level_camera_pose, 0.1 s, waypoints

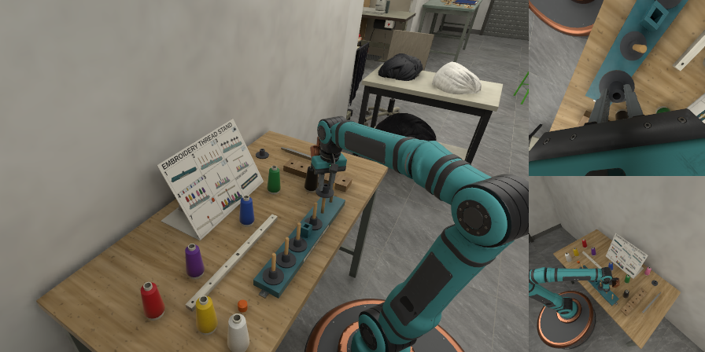R 224 734 1005, 0 100 1, -98 0 -22, 26. Base. Camera 883, 0 57 82, 100 -1 0
R556684501500600501402500478026 B500500500

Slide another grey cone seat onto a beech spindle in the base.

R556685501500600500402500478000
